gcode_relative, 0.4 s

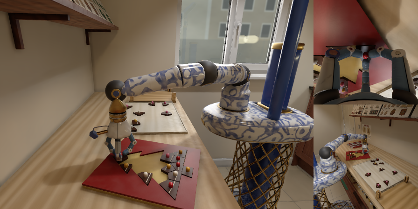R 619 299 24, -1 1 -100, 2 -100 -1, 17, tips 0 -17 132, 14 8 132, -14 8 132. Base. Camera 525 908 435, -6 -95 -32, -100 6 2

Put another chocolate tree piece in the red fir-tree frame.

G91 G1 X-7.5 Y-59.4 Z34.6 A-0.4 B-0.1 C-0.9 S19.4
